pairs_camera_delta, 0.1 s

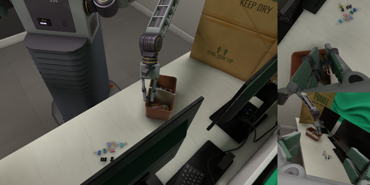R -498 -78 621, 96 9 28, 14 69 -71, 112. L 43 15 872, -3 94 34, -100 -3 0, 19. Camera 833, 2 -63 -77

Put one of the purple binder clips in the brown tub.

R: position x=+0 y=+0 z=+0 rotation rx=-0.1 ry=+0.0 rz=+0.0 | L: position x=+31 y=-33 z=+29 rotation rx=+1.7 ry=+2.2 rz=+2.1 grip=-3
